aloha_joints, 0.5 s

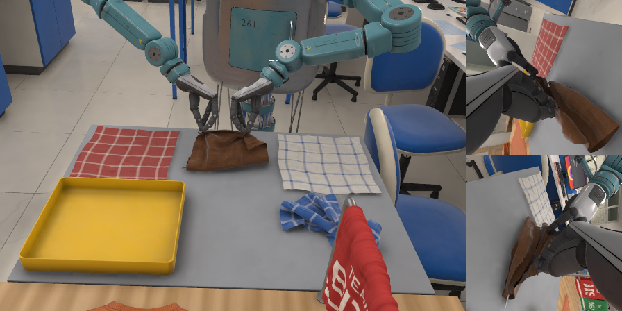R joints 98 51 -120 115 69 -14 -30, 467 -119 100, 49 11 -87, -9 99 8, 0, tips 11 43 124, 20 43 123, 4 51 126. L joints 90 27 -110 116 29 -44 25, 456 -10 100, 50 4 -87, -11 99 -2, 0, tips 14 -39 125, 22 -50 125, 4 -49 125. Torso joints 309. Base. Camera 1446 62 685, -82 -8 -56, -13 99 5
[1.579, 0.466, -1.915, 2.018, 0.503, -0.760, 0.432, 0.00, 0.014, -0.039, 0.125, 0.022, -0.050, 0.125, 0.004, -0.049, 0.125, 1.711, 0.898, -2.090, 2.016, 1.196, -0.245, -0.526, 0.00, 0.011, 0.043, 0.124, 0.020, 0.043, 0.123, 0.004, 0.051, 0.126, 0.309, 0.000, 0.000, 0.000]

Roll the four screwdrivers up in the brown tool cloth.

[1.460, 0.448, -1.909, 2.077, 0.284, -0.889, 0.495, 0.00, 0.017, -0.059, 0.118, 0.020, -0.037, 0.120, 0.004, -0.045, 0.123, 1.452, 1.004, -1.899, 2.098, 0.809, -0.294, -0.365, 0.00, 0.018, 0.064, 0.115, 0.020, 0.036, 0.119, 0.005, 0.043, 0.122, 0.309, 0.000, 0.000, 0.000]
